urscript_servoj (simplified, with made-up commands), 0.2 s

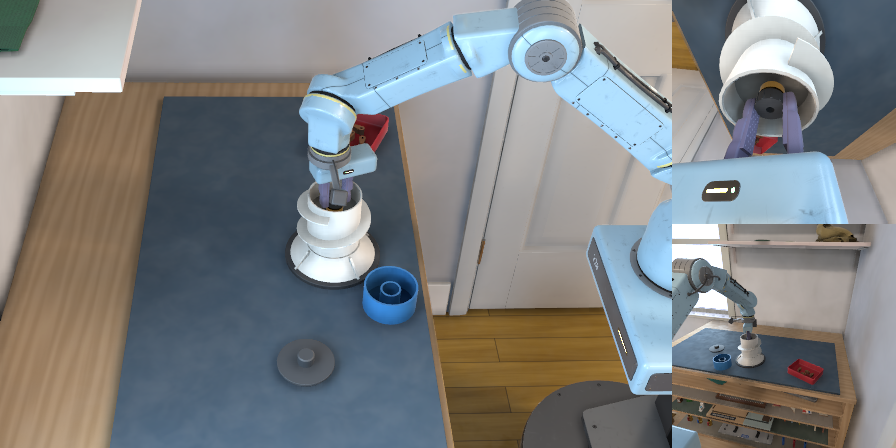R joints 6 46 0 77 -18 67 45, 668 -68 150, 0 0 -100, 94 34 0, 27. Torso joints 529. Base. Camera 731 1052 1158, -5 -72 -69, -100 4 4
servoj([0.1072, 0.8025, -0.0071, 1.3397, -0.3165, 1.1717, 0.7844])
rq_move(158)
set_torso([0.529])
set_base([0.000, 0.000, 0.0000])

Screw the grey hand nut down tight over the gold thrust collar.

servoj([0.0608, 0.8123, -0.1077, 1.3378, -0.2292, 1.1694, 1.2083])
rq_move(255)
set_base([0.000, 0.000, 0.0001])
